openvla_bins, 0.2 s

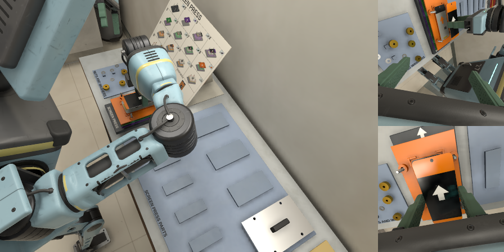R -173 -109 869, -11 54 83, 46 77 -45, 62. L -284 -358 872, 9 98 16, -6 17 -98, 110. Base. Camera 1631, 10 -54 -83

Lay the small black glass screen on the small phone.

123 127 141 128 128 128 141 128 128 128 128 128 128 255 128 128 128
